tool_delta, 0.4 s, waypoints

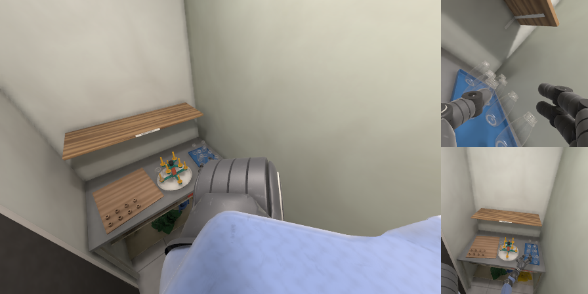R -116 838 863, -14 -12 98, 78 -63 3, 69, tips 0 -47 177, 15 45 178, -15 46 178. Base. Head -77 38. Camera 1760, 0 62 79, 100 0 0

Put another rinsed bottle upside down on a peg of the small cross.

R472444528499482556501t500499500i500500500m500500500 B500500500 E500500
